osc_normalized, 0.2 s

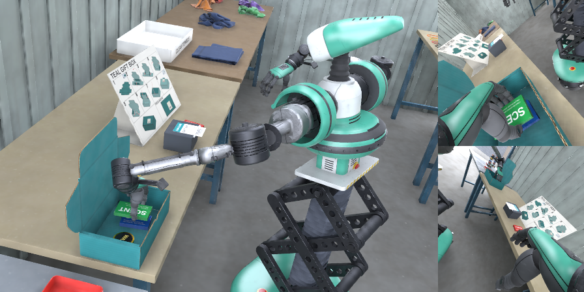R 422 -219 950, 4 17 -98, 26 95 18, 86, tips 15 -4 125, 21 97 126, 4 97 126, -12 98 121, -27 98 106. L 283 658 852, 1 -2 -100, -55 83 -2, 50, tips 14 -11 124, 21 -75 125, 4 -76 125, -12 -76 122, -28 -90 109. Base. Camera -493 1342 1683, 52 -69 -50, -75 -65 12

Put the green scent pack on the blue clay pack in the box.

[0.000, 0.000, 0.000, 0.000, 0.000, 0.000, -0.81, 0.000, 0.000, 0.000, 0.000, 0.000, 0.000, 0.000, 0.000, 0.000, 0.000, 0.000, 0.000, 0.000, 0.000, 0.000, 0.000, 0.002, -0.085, 0.005, -0.003, 0.000, 0.26, 0.000, 0.000, 0.000, 0.000, 0.000, 0.000, 0.000, 0.000, 0.000, 0.000, 0.000, 0.000, 0.000, 0.000, 0.000, 0.000, 0.000, 0.000]
